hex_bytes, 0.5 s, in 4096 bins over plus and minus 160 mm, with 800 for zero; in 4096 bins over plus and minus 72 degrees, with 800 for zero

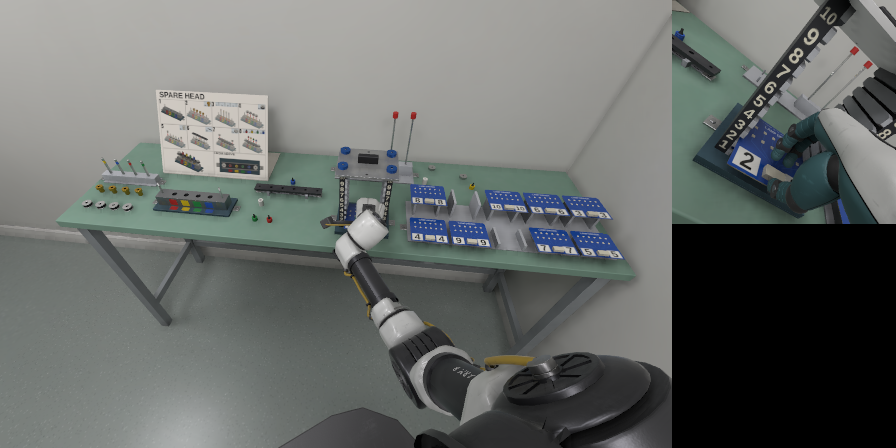R 81 651 646, 4 94 35, 11 -35 93, 18, tips 14 29 125, 24 62 126, 6 62 125, -10 43 56, -22 42 51. Base. Head -28 45. Camera 713, 0 71 70, 100 0 0

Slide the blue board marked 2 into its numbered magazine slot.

80E93E84D6D88027F9C9D8008008008008197FE8008008008027FC8147F87FE810800800800800800
